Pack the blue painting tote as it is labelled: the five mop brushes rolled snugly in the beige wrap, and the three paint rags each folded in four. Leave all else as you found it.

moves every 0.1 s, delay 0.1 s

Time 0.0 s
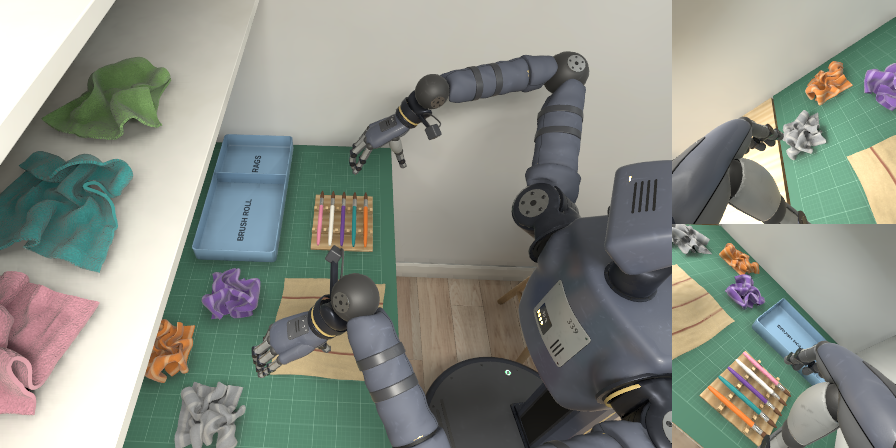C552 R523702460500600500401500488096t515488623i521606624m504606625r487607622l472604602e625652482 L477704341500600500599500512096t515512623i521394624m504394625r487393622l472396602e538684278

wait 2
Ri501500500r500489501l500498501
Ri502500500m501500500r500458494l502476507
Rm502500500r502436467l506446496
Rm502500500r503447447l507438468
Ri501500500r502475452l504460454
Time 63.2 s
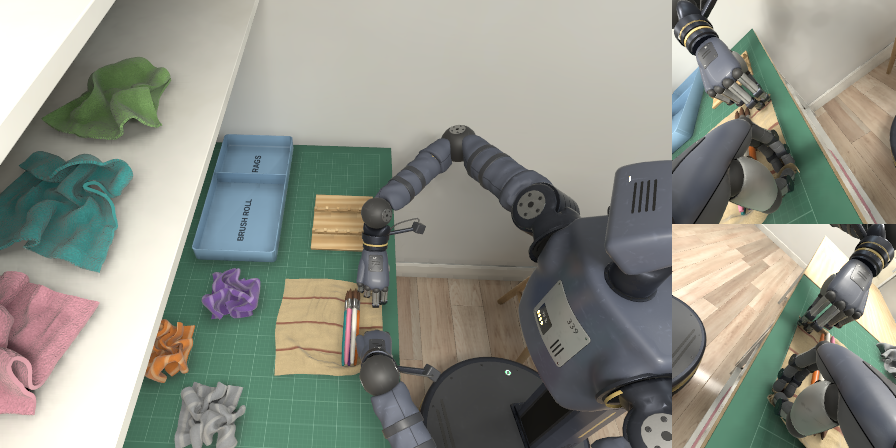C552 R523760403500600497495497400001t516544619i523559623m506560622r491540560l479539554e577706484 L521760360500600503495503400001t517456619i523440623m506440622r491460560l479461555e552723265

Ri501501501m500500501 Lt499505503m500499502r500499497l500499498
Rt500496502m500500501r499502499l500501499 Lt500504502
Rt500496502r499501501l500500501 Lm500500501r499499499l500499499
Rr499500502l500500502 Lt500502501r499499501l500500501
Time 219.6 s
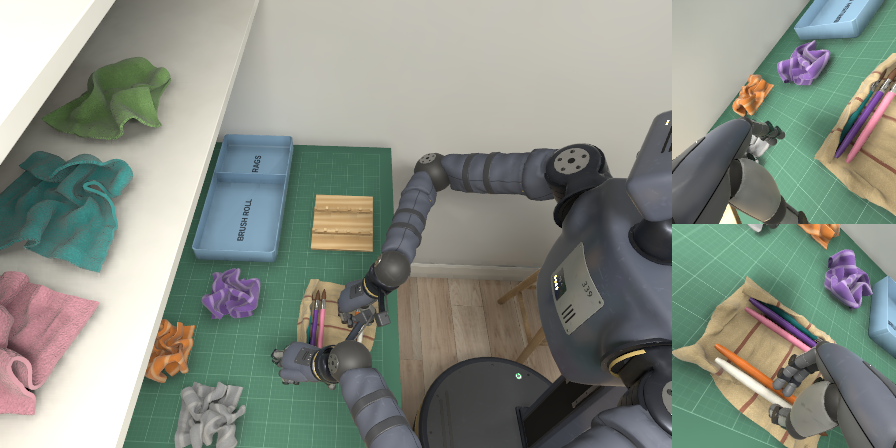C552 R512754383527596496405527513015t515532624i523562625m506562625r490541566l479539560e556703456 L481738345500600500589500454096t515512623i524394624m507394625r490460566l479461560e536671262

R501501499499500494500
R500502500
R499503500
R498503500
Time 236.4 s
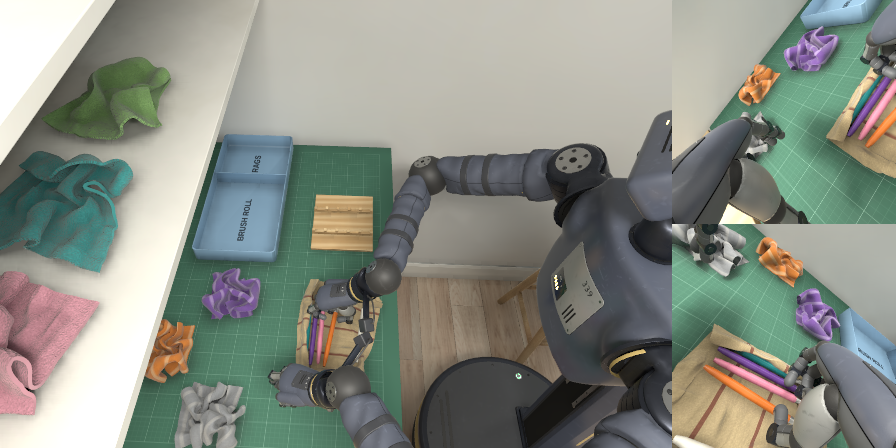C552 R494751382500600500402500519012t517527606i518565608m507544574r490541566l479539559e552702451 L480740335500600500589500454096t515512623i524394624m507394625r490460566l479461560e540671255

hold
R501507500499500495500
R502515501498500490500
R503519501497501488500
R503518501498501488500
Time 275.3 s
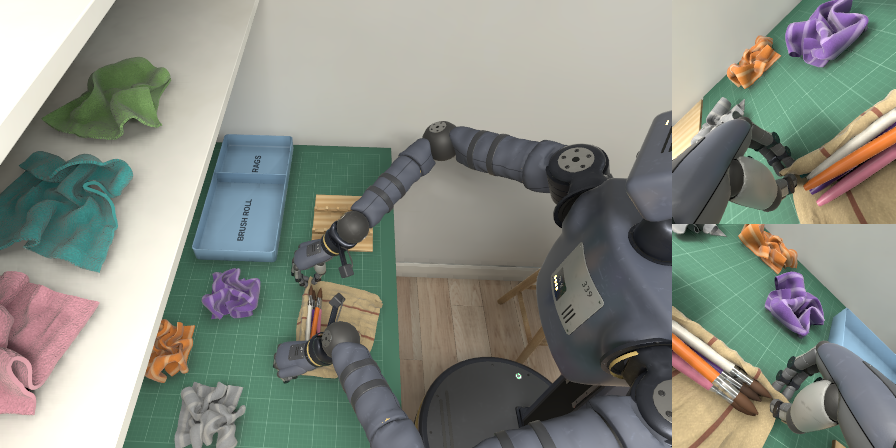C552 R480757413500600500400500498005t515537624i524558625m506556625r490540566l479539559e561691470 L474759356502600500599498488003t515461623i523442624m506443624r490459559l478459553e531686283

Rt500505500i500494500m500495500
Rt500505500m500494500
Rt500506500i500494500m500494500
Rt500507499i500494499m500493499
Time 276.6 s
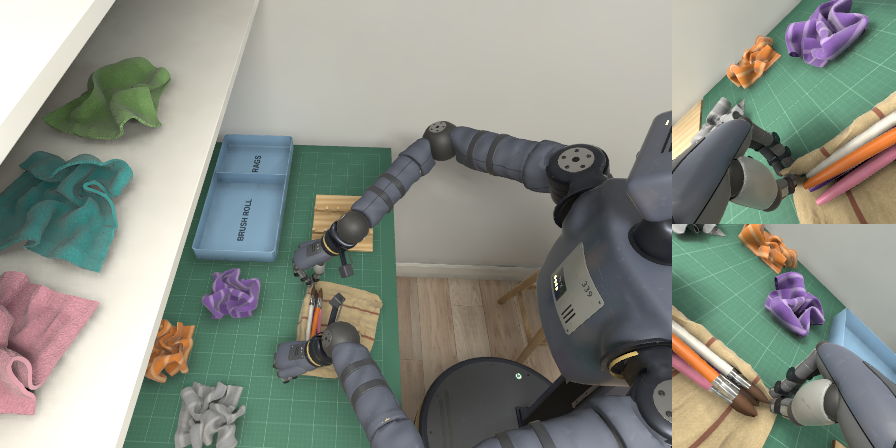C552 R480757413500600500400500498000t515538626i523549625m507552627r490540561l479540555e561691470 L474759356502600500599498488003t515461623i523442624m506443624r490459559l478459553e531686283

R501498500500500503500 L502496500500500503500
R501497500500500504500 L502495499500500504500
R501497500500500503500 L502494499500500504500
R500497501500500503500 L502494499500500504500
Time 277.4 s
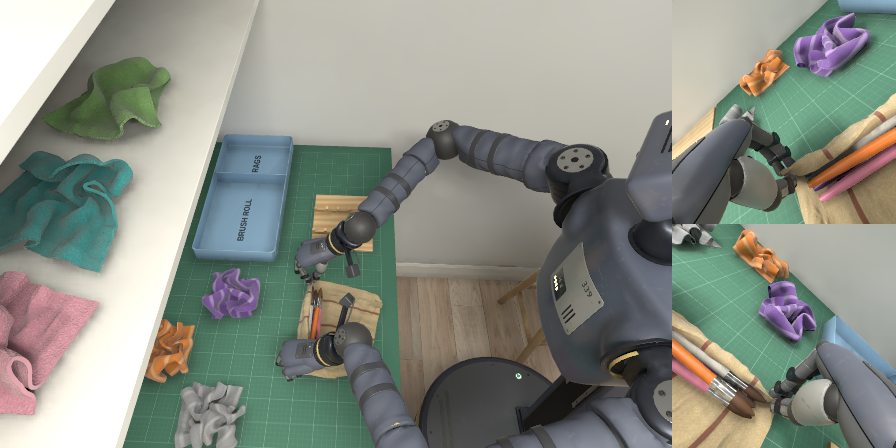C552 R480755413491600500400491497000t515538626i523549625m507552627r490541559l479541554e563691471 L475755356491600501599509488003t515461623i523442624m506443624r490459559l478459553e532685279

hold
hold
hold
hold
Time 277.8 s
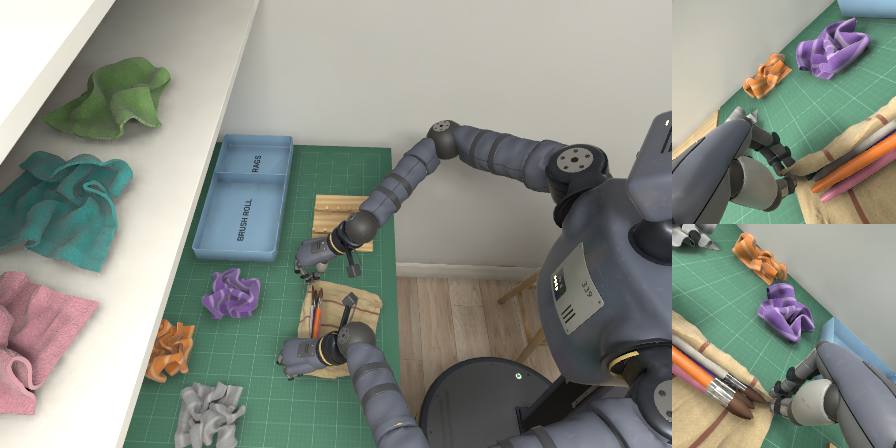C552 R480754413490599500401490498000t515538626i523549625m507552627r490541559l479541554e564692472 L476754356490599501599510488003t515461623i523442624m506443624r490459559l478459553e532684279

hold
hold
hold
hold
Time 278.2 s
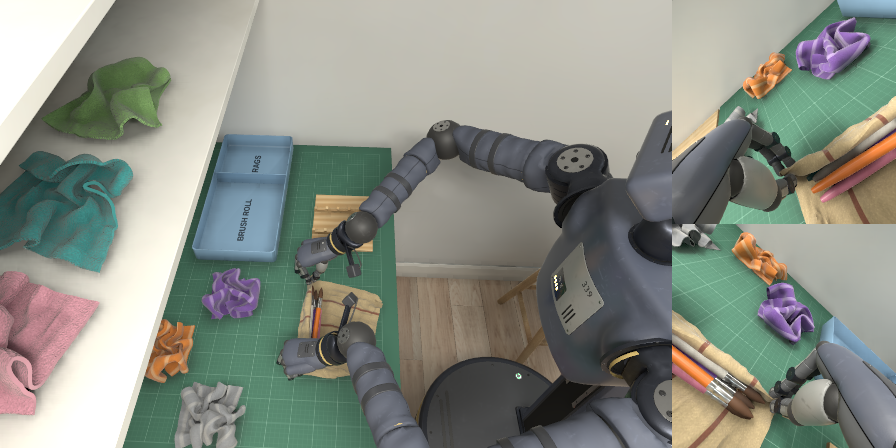C552 R480754413490599500401490498000t515538626i523549625m507552627r490541559l479541554e564692472 L476754356490599501599510488003t515461623i523442624m506443624r490459559l478459553e532684279

hold
hold
hold
R502498500500500504500 L502498499500500503500
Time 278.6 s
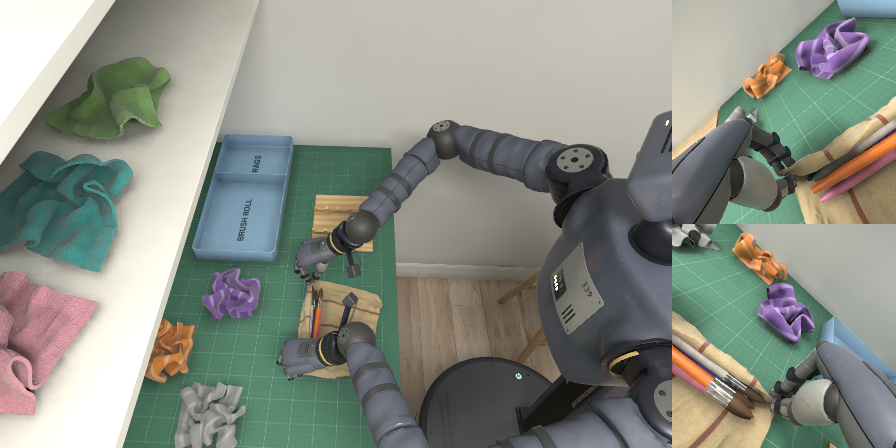C552 R480754413490599500401490498000t515538626i523549625m507552627r490541559l479541554e564692472 L476754356490599501599510488003t515461623i523442624m506443624r490459559l478459553e532684279

R503497501499500507500 L504497499501500507500
R504497501499500507500 L506497499501500508500
R505497501500500507500e508502505 L507496500501500508500
R505498500500500508500e508502505 L506497499501500508500
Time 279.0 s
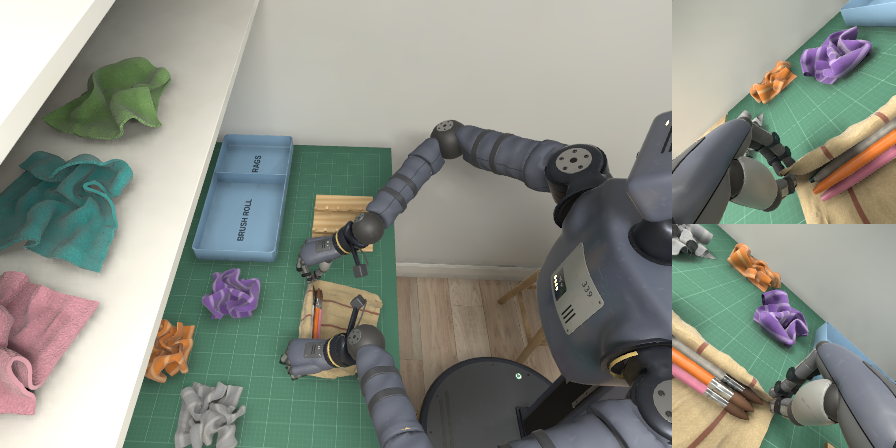C552 R481753413481598499402481498000t515538626i523549625m507552627r490541559l479541554e567693473 L477753355481598502597520488003t515461623i523442624m506443624r490459559l478459553e533686277

R505499501500500509500 L506499499501500508500
R506499501500500509500 L507500499501500508500
R507500500500500509500 L507500499501500509500
R507501500500500509500 L507501499501500509500e503507498
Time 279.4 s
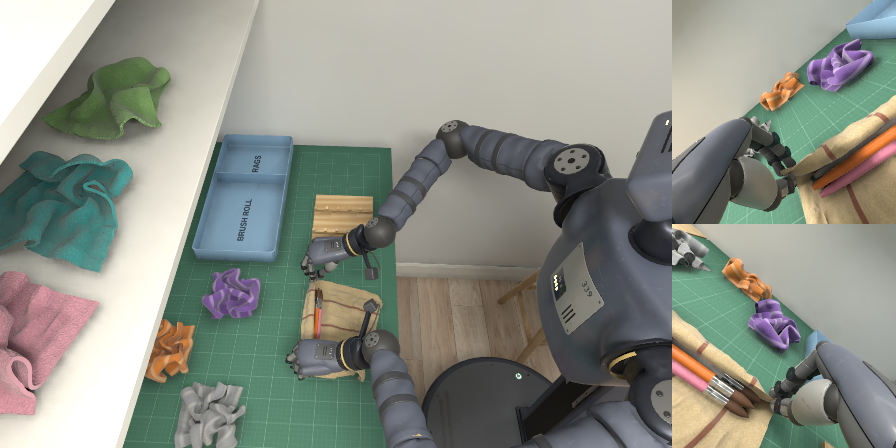C552 R483752413468595499405468498000t515538626i523549625m507552627r490541559l479541554e571695476 L479752355469595504594532489003t515461623i523442624m506443624r490459559l478459553e534688275

R506500500499500508500 L507501500501500508500e502505499
R504500500499500505500 L504500500500500505500
hold
R500500500
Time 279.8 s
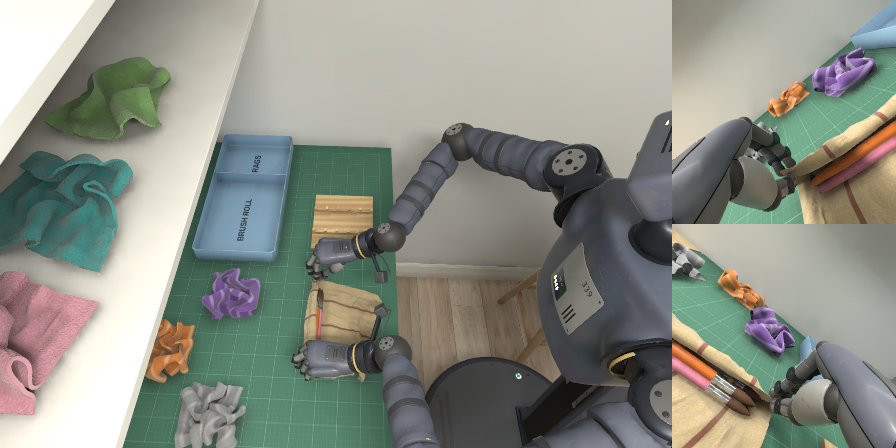C552 R485753413459591499409459498000t515538626i523549625m507552627r490541559l479541554e575698477 L481752355460591505591541489003t515461623i523442624m506443624r490459559l478459553e535691274

hold
hold
R502501500500500502500 L503501499501500503500
R505501500500500505500 L505502499501500505500
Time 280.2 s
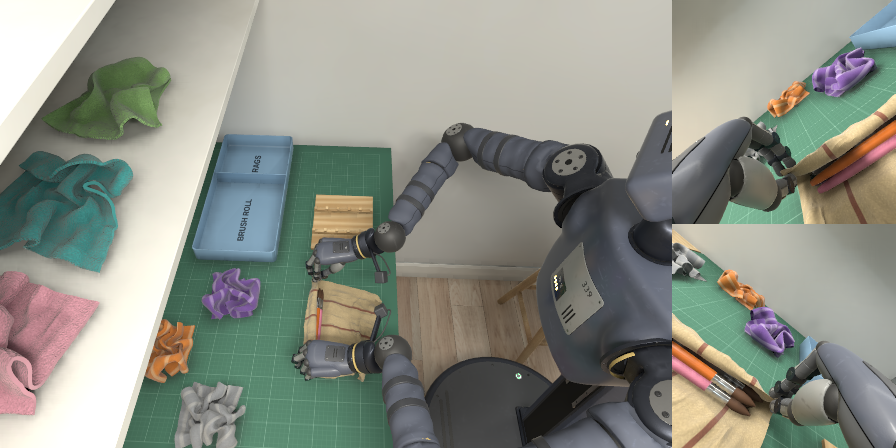C552 R485752414459591499409459498000t515538626i523549625m507552627r490541559l479541554e575698477 L481752355459591505590541489003t515461623i523442624m506443624r490459559l478459553e535691274

R506501500500500506500 L506502499501499505500
R505501500500500506500 L505501499501500506500
R505502501500500506500 L506503500500500506500
R506502501500501506500 L506503499500500506500
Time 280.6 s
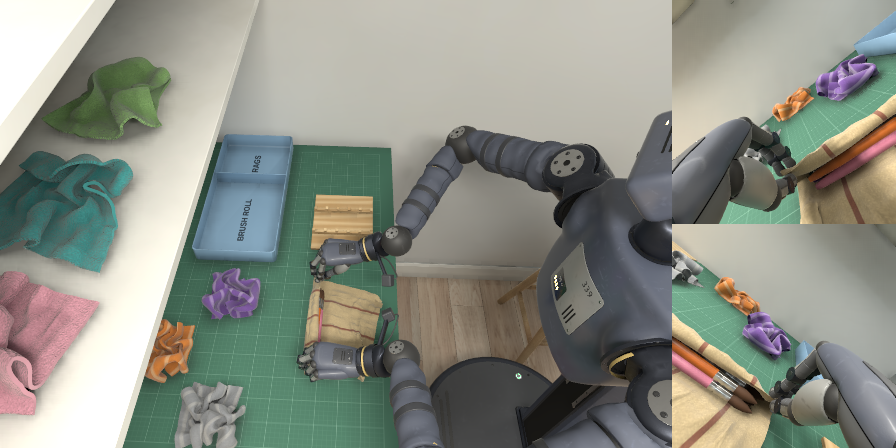C552 R487753413451587499413451498000t515538626i523549625m507552627r490541559l479541554e578700477 L483753355452587506587549490003t515461623i523442624m506443624r490459559l478459553e537694274

R505502500500501506500 L505502500501500506500
R505503500500500506500 L505503499501500506500
R505503500500499506500 L505504499501500506500
R504503500500500506500 L505504499501500506500
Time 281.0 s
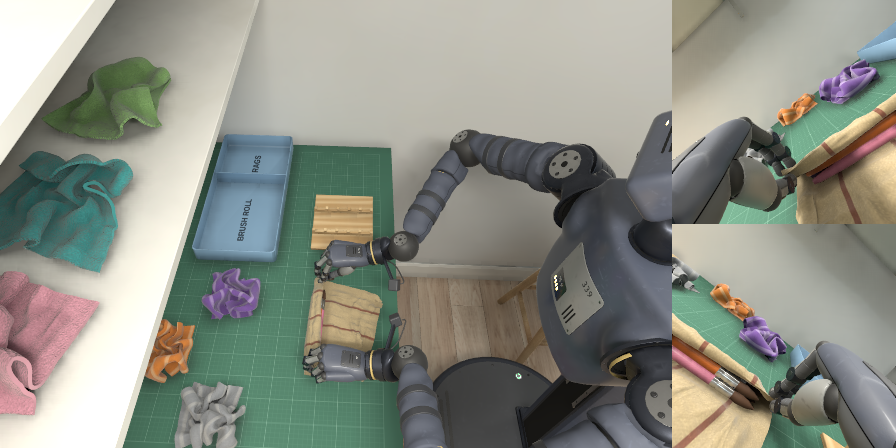C552 R489754414444583499417444498000t515538626i523549625m507552627r490541559l479541554e581703477 L485754354444583507582556490003t515461623i523442624m506443624r490459559l478459553e538697274

R504503500500500506500 L505504500500500506500
R504504499500500506500 L504504500500500506500e501505504
R504504500499500506500 L505504500501500506500e501505504
R504504500499500506500 L505503500501500506500
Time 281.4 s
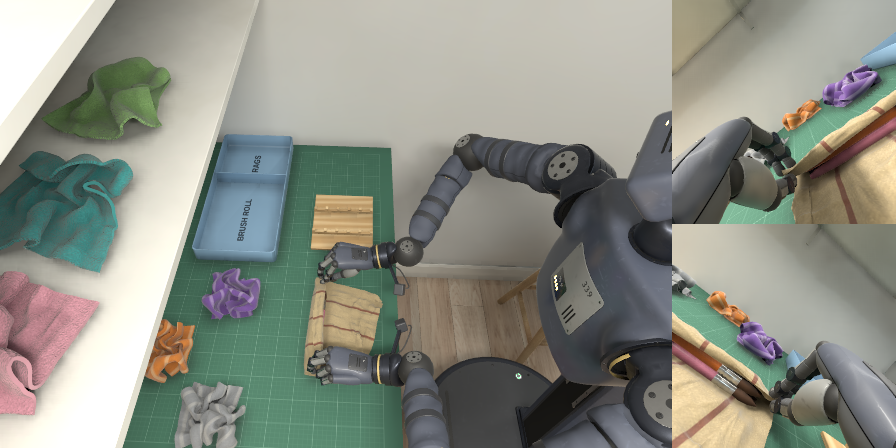C552 R490755413437577499423436498000t515538626i523549625m507552627r490541559l479541554e584706477 L487755354437577507577564491003t515461623i523442624m506443624r490459559l478459553e539700275

R503502500500500504500 L503502500
hold
hold
hold
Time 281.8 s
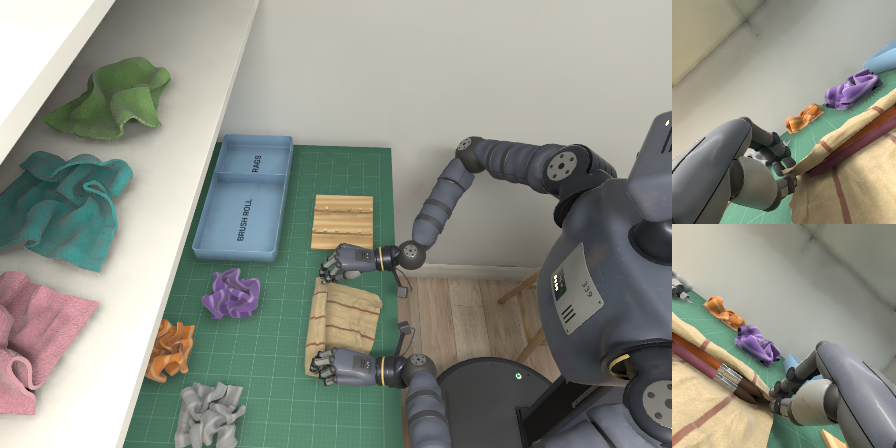C552 R491756414433574499426433498000t515538626i523549625m507552627r490541559l479541554e586708476 L488756354434574508574567491003t515461623i523442624m506443624r490459559l478459553e540702275

R502501500 L502501500
R504502500 L503502500
R504502500 L504502499
R504501499e499498501 L504502499
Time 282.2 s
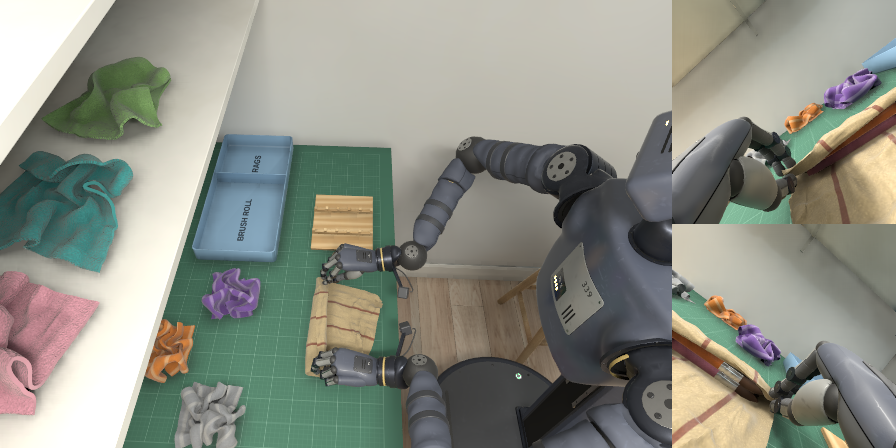C552 R492756414433574499426433498000t515538626i523549625m507552627r490541559l479541554e586708476 L489756354434574508574567491003t515461623i523442624m506443624r490459559l478459553e540702275

R504501499 L504503500
R504501500 L505502500
R505502500 L505501500
R505501500 L504501500
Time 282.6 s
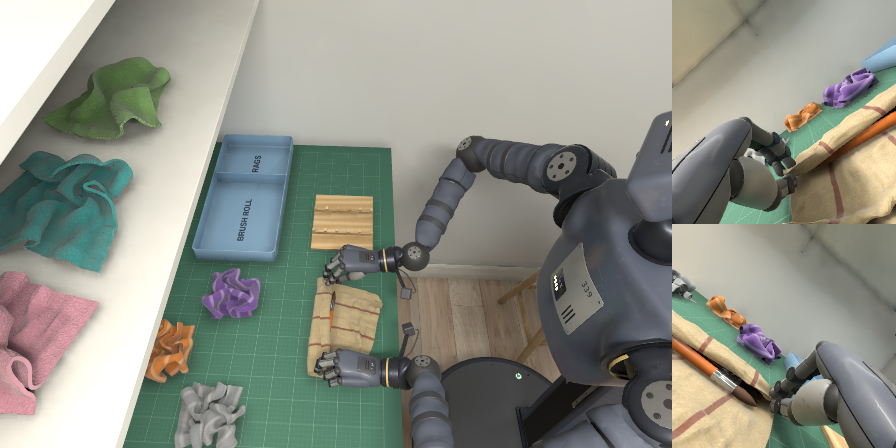C552 R493757413433574499426433498000t515538626i523549625m507552627r490541559l479541554e586708477 L491757354434574508574567491003t515461623i523442624m506443624r490459559l478459553e541703275

R504501500 L504501500
R504501500 L505500500
R504501500 L505500499
R504500500 L504501499
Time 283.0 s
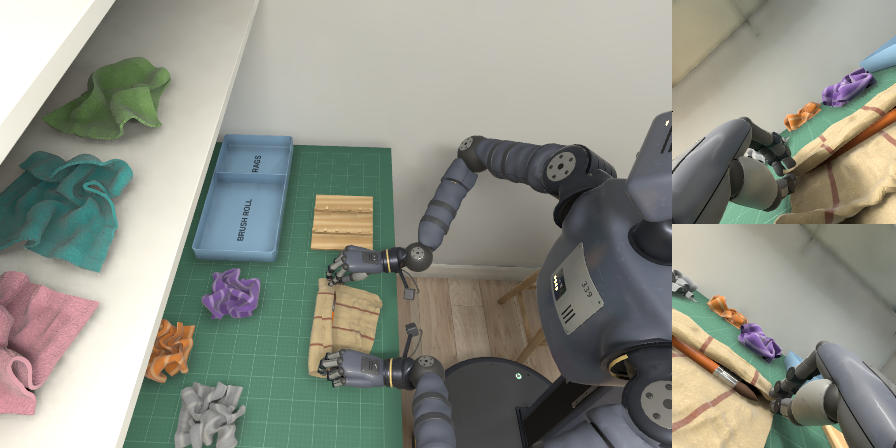C552 R495757413433574499426433498000t515538626i523549625m507552627r490541559l479541554e587708477 L493758354434574508574567491003t515461623i523442624m506443624r490459559l478459553e541704275

R503500500 L502501500
hold
hold
hold
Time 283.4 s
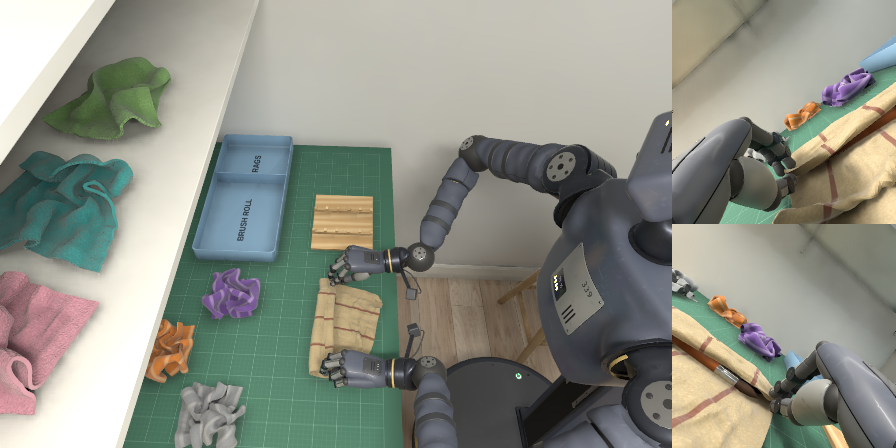C552 R496758413433574499426433498000t515538626i523549625m507552627r490541559l479541554e588708477 L493758354434574508574567491003t515461623i523443624m506443624r490459559l478459553e541705275

R499499499t501511497i500499499m499494497 L500499500t500496499i500503500m500502500
R498498499t501508497i500502500m499497497r500500502l501499502 Lt501494498m500503499r500499499
R498497500t500499498i500506500m500506498r500499504l500499504 L499498500t500497499i500502500m500502500r500500501l501500501
R498497500t500502498i500505500m500502498 L498498500t500505501i501497501m500496501r500500503l501501504
R498497500t501493499i499508498m500510499l500500503 L498498500t499510502i501494501m500493502r500500504l500500504
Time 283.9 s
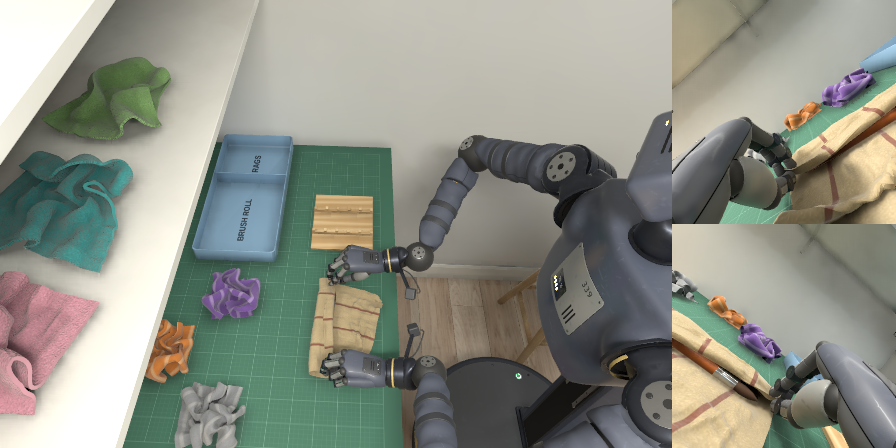C552 R496757413433574499426433498000t515538625i523552626m506554625r490541562l479540556e587708477 L493757354434574508574567491000t516458622i523444624m506445624r490458559l478459553e541704275

R498497500t500497500i500508500m500503500r500500502l500500502 Lt499510502i501494501m500492502r500500504
R498497500t500491500i500511500m500509500r500500502 L499498500t500509501i500494500m500493500r500500502l500500502
R498497500t500496500i501506501m500503500 L499498500m500496500r500500502
R498497500t500493500i501506500m500507500r500500502l500499501 L499498500t500506500i500495500m500495500
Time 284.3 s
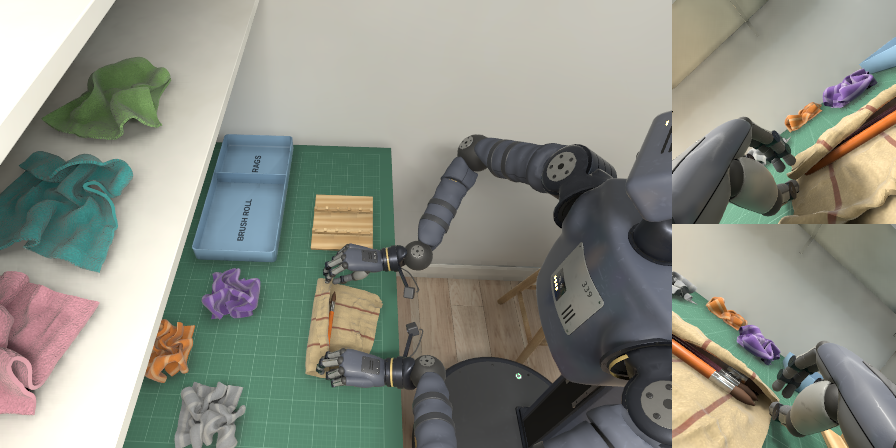C552 R495756413433574499426433498014t515533624i523562625m506561625r490540565l478540559e587707477 L493757354434574508574567491017t515469624i524437625m506437625r490458563l478460557e541704275

R499497500t500496500m500504500 Ll500501501
R503498501t500496500i500503500m500504500 L503499499i500497500r500501501
R507500502t500497500i500503500m500503500 L507500498e500499499
R509500502 L509500497t500502501i500499500m500499500r500501501l501500501e500499499
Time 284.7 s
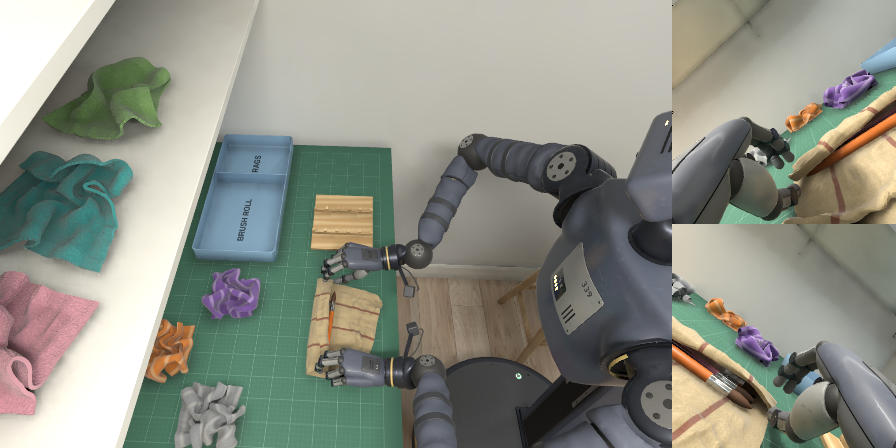C552 R495755413433574499426433498024t515528624i524566625m506566625r490540566l478539560e587707478 L493756354434574508574567491025t515473624i524433625m506433625r490459565l478461559e541704274

R509499502t500498500i500502500 L508499497t500503501i500499500m500499500r500501501l501500501
R509498502500500499500 L508499497500500499500
R508497502500500496500t500498500i500502500m500502500 L509497497500500496500t500503500i500498500m500498500
R506491502501499490500 L507491496499501490500
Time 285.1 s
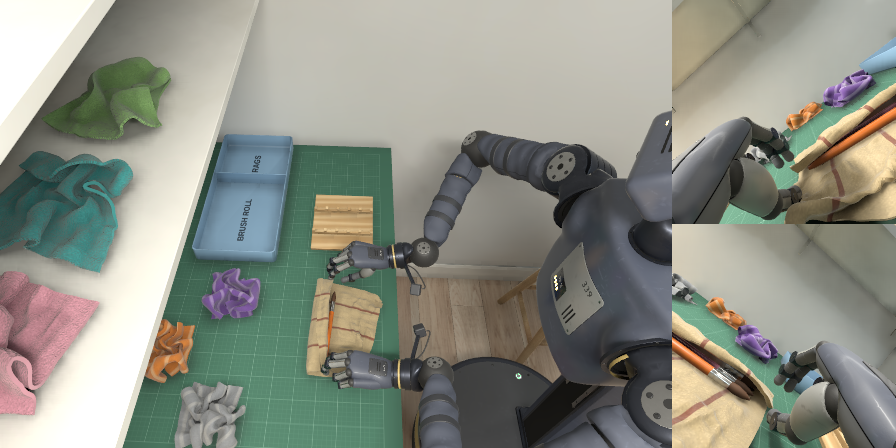C552 R499754414434575499425434498028t515525624i524568625m506568625r490540566l478539560e589706479 L497756353435575508575566491028t515475625i524432625m506432625r490460566l479461560e542704273

R505486503501498485500t500497500i500503500m500503500 L504486495498502485500i500497500m500497500
R505483502501498483500 L504483496497502483500e494475486
R504484501501498483500 L504484496498502484500e494475489
R503490500500498489500 L503490498499501490500
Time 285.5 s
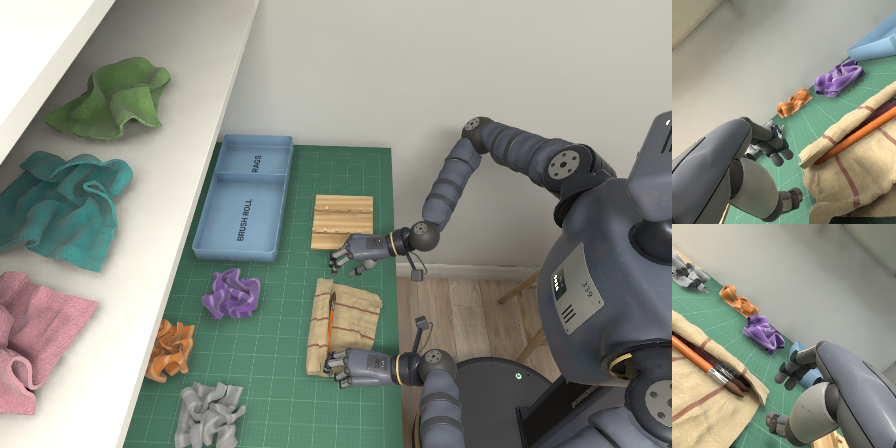C552 R502749415452588498413452496033t515523624i524571625m506571625r490540566l478539560e589698483 L500750351452588507587548487033t515477625i524429625m506429625r490460566l479461560e540697268

hold
L500500500500500499500
hold
hold
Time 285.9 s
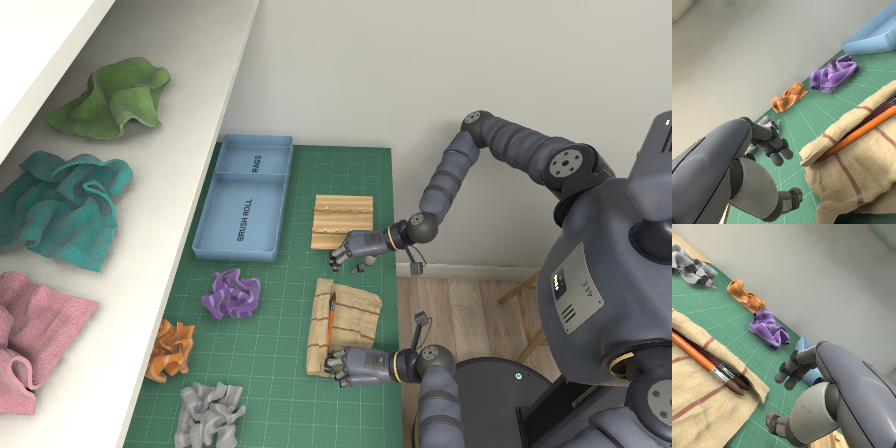C552 R503747415458590497410457495034t514523624i524571625m506571625r490540566l478539560e587694484 L501749350458591507590542487033t515477625i524429625m506429625r490460566l479461560e539693266

R506499497501500495500t501499500i500501500m500501500 L503498500499501495500t500501500
R512498493501499490500t501498500i500502500m500502500 L506496500498502491500t500502500i500499500m500499500
R515497490501498488500 L507495499498502489500
R515498490501498488500t500497500i500502500m500503500 L507496499498502488500i500498500m500498500
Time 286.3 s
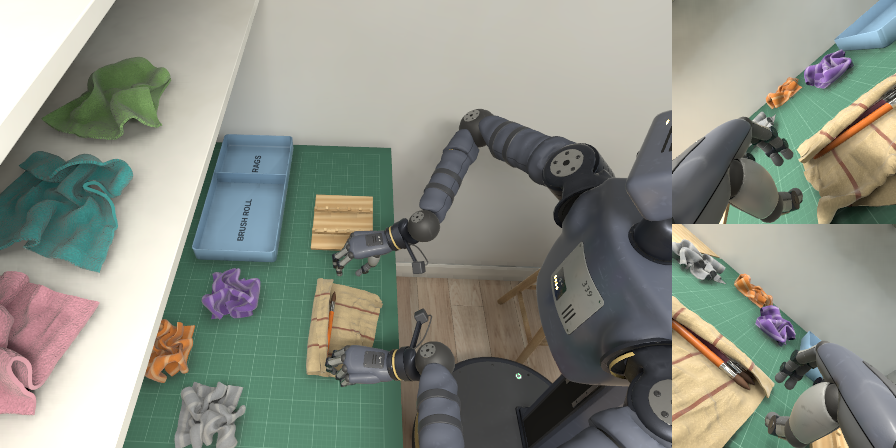C552 R506747413466594498406466493036t515522624i524573625m506573625r490540566l478539560e586693485 L502748350466594505593534484035t515478625i524428625m506428625r490460566l479461560e539691265

R515497490501498489500m500502500e490492499 L506496500498502488500i500499500m500499500
R515498491501498489500t500497500i500502500m500502500 L506496500498502489500t500501500i500499500m500499500
R514498491501498488500 L506496500498502489500
R514498491501498488500t500498500i500502500m500502500 L506496500498502489500t500502500i500499500m500499500e496487501
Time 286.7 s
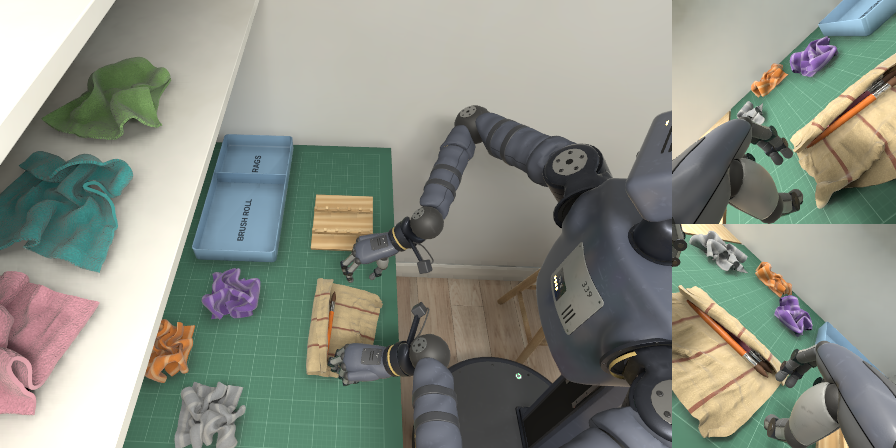C552 R513746409483598499402483490041t515519624i524575625m507575625r490540566l478539560e583690484 L506747350483599503597517481037t515479625i524427625m506427625r490460566l479461560e538687264

R514497491501498488500i500502500 L506496499497502488500
R514498491501498489500 L506496500498502489500
R509498494501499493500 L504498500499501493500
hold
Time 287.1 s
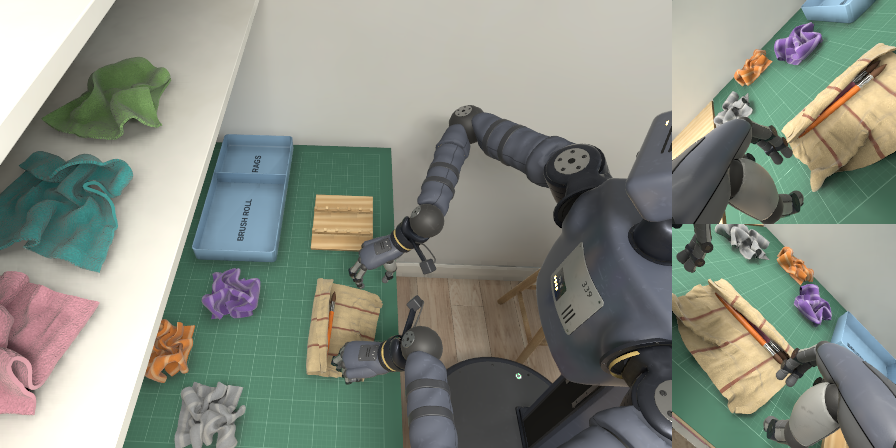C552 R520746405499600500401499487044t515517624i524577625m507577625r490540566l478539560e579689483 L509745350499600500597501478039t514481625i524426625m506426625r490460566l479461560e537682264

hold
hold
hold
R497503497499496505500 L501503511502504505500i500499500m500499500
R494506494497492511500 L502506521503507510500t501501500i500498500m500498500
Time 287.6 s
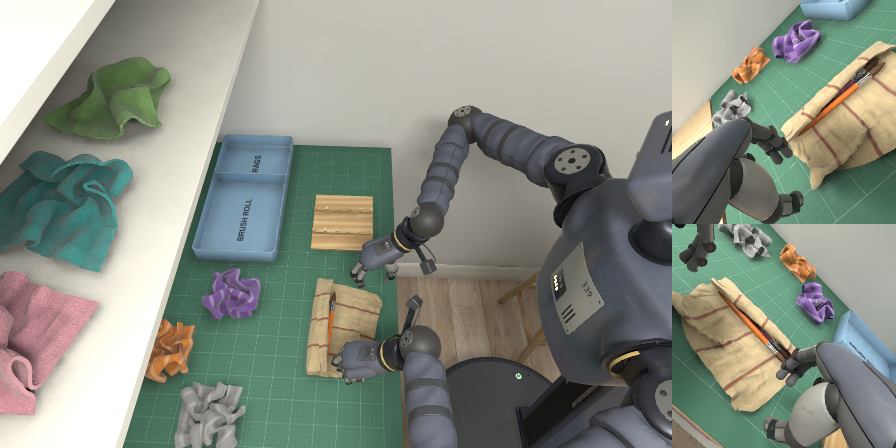C552 R520745405499600500401499487044t515517624i524577625m507577625r490540566l478539560e578689482 L509745350499600500597501477040t514481625i524426625m506426625r490460566l479461560e537681264

R494508494496491512500 L503507526504509512500
R494507494497491512500 L503507526505509512500t500502500e499513512
R494507493497491513500 L503508525505509512500e499512512
R494508493496491512500 L502507524504509512500i500499500m500499500
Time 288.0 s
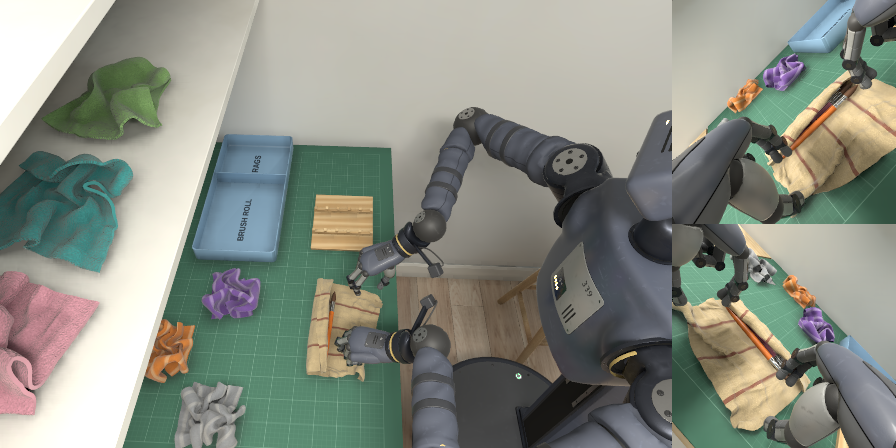C552 R516748402482598494405481474044t515517624i524577625m507577625r490540566l478539560e582691484 L510748362483598508592519465043t515482625i524424625m506424626r490460566l479461560e536687269

R495509494497492510500 L502508521504509510500t500501500
R497508496498493509500 L502509517504507509500
R498509497498496506500 L502510510502504505500
R499509498499499502500 L500509504
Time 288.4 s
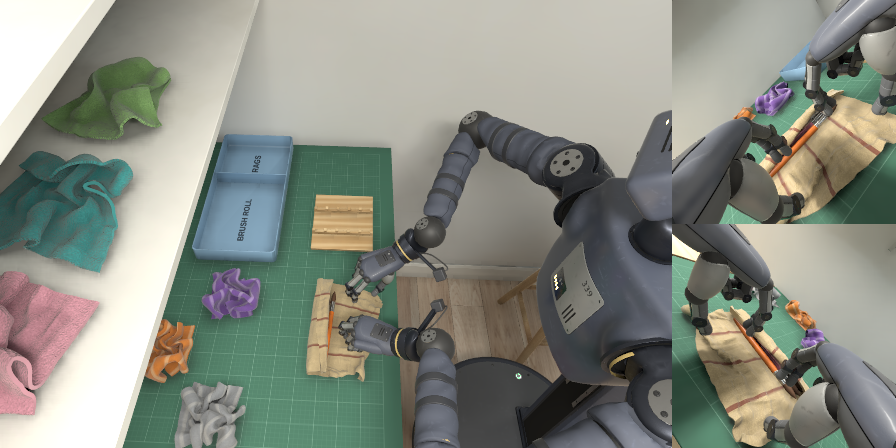C552 R514752400469594488413466464044t515517624i524577625m507577625r490540566l478539560e586694484 L510752370470594516583534456044t515483625i524423625m506423626r490460566l479461560e536693273

R499509499 L499509501
R500509500 L500509500
R500507500 L500507499
R500504500 L501504500
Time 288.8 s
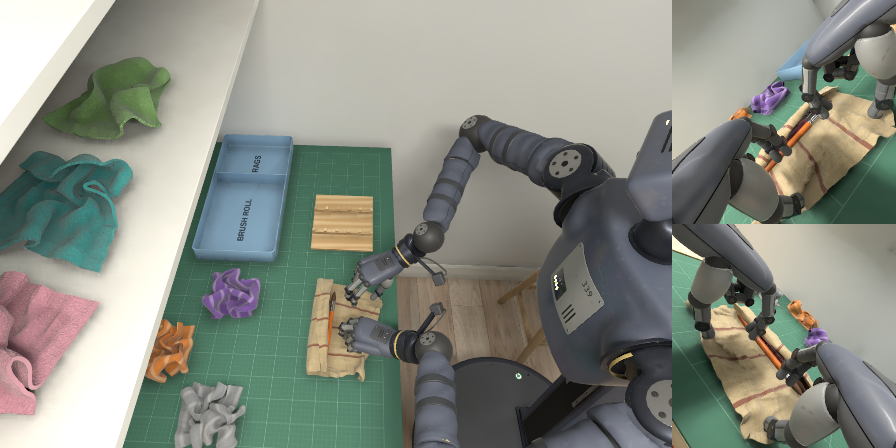C552 R514756399468594487413466464044t515517624i524577625m507577625r490540566l478539560e587697483 L510756371470594516583534456045t515483625i524423625m506423626r490460566l479461560e537696275

R500503500 L500503500
R500503500 L500503500
R501502502 L502502501
R502501504 L505501502e498499504
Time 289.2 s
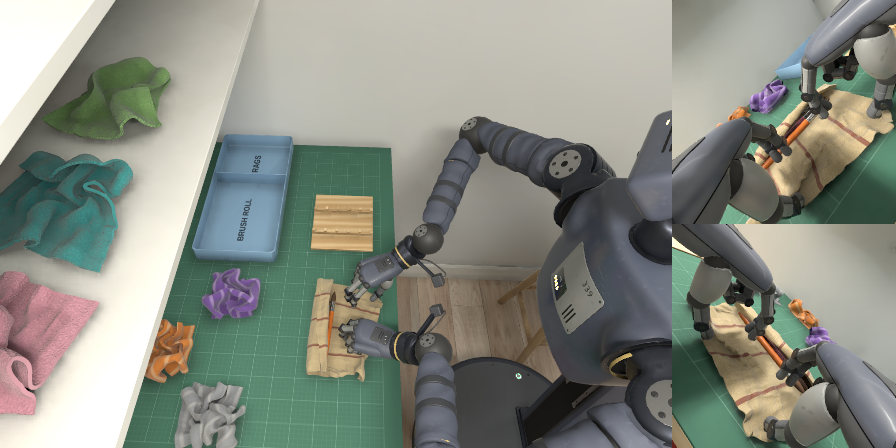C552 R514757399468594487413466464044t515517624i524577625m507577625r490540566l478539560e587697483 L510757371470594516583534456044t515483625i524423625m506423626r490460566l479461560e538697275

R502501505t500499500 L506501504
R501501505 L506500504
R501500505t499497500 L507500504t502502500
R502500505t498496501 L506500504t502503500
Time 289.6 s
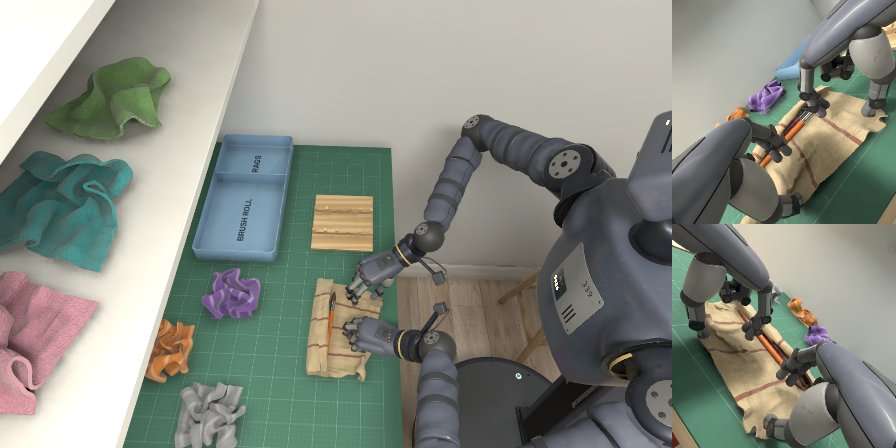C552 R514757401468594487413466464043t516519624i524577625m507577625r490540566l478539560e588697484 L512757372470594516583534456043t514482624i524423625m506423626r490460566l479461560e537697276

R502500505t498496501 L505500504
R501501505t498496501 L505500505t502503500
R501501505 L506500505
R502501506t498495500 L505500505
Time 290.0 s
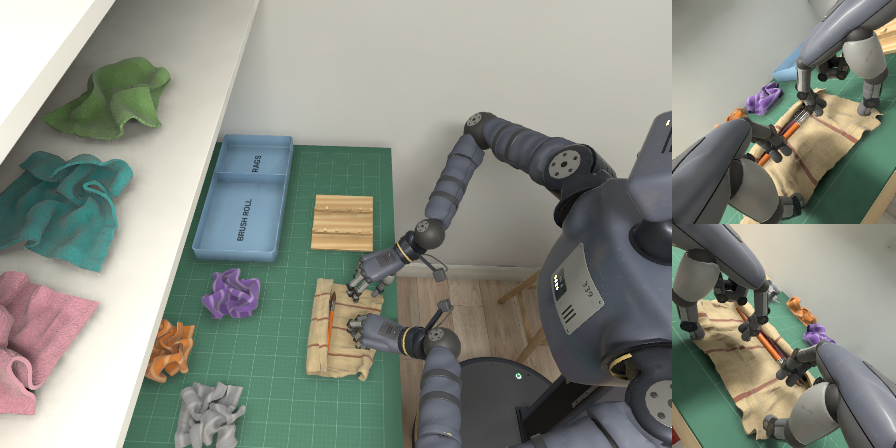C552 R515757403468594487413466464043t516519625i524577625m507577625r490540566l478539560e590695485 L515757374470594516583534456045t515483624i524423625m506423626r490460566l479461560e537698278

R502501506t497495500 L504501505
R502501506t497495500 L505501505
R502501506t497495500 L505500505
R501501505 L505500505
